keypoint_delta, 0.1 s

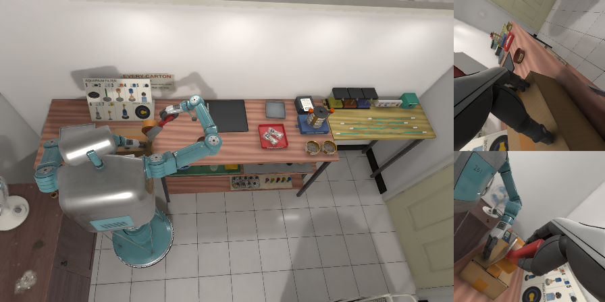R -220 1414 988, -44 90 -8, -89 -44 -11, 17, tips 16 31 124, 21 63 126, 4 63 124. L -420 1618 906, -3 94 33, -99 2 -15, 96, tips 15 11 123, 21 -103 125, 4 -103 125. Base. Camera 1734, 8 87 49, 100 -10 0

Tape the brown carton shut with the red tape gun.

R522515503451476493481483499t501527490i499477491m501487495 L501509501509499499484503496t502496501i503501500m500500500
